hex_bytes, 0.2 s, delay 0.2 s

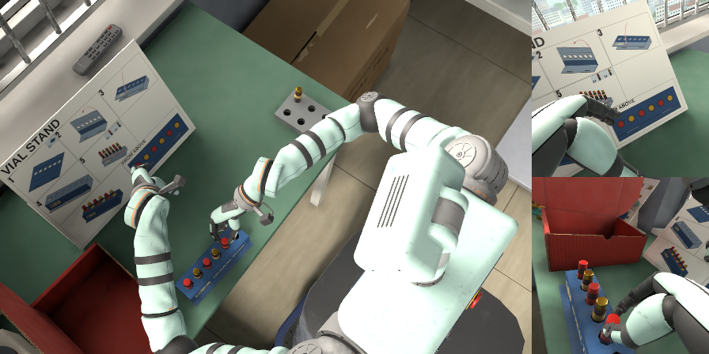R -83 1290 365, -1 87 -49, -100 0 2, 4, tips 13 28 104, 13 51 105, 5 38 53. L -226 1216 485, 34 88 33, 77 -5 -64, 81, tips 13 11 103, 18 -89 104, 3 -89 105. Base. Camera 1367, 1 93 37, 100 -1 0

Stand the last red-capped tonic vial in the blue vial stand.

7F280080F800800800FFA800800800800800800800800800800800800800800800000800800800800800800800800800800800800
